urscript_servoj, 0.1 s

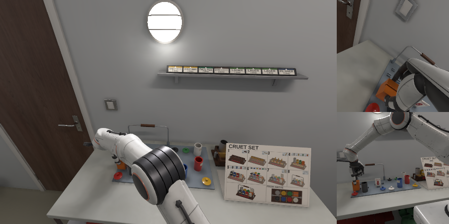R joints -47 45 70 -53 54 57, 644 508 101, -1 -1 -100, 100 -3 -1, 29, tips 22 32 176, 22 100 178, 9 64 89, -14 60 80, -31 59 72. Torso joints 572. Base. Camera 32 167 784, 87 7 -49, 8 -100 0
servoj([-0.8261, 0.7887, 1.2193, -0.9230, 0.9445, 0.9963])
rq_move(202)
set_thumb([0.022, 0.032, 0.176])
set_index([0.022, 0.100, 0.178])
set_middle([0.009, 0.064, 0.089])
set_ring([-0.014, 0.060, 0.080])
set_little([-0.031, 0.059, 0.072])
set_torso([0.572])
set_base([0.000, 0.000, 0.0000])

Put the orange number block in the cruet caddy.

servoj([-0.8224, 0.7908, 1.2061, -0.9178, 0.9523, 0.9811])
rq_move(230)
set_thumb([0.023, 0.049, 0.173])
set_index([0.024, 0.082, 0.174])
set_ring([-0.015, 0.060, 0.080])
set_little([-0.030, 0.059, 0.073])
set_base([0.000, 0.000, 0.0005])
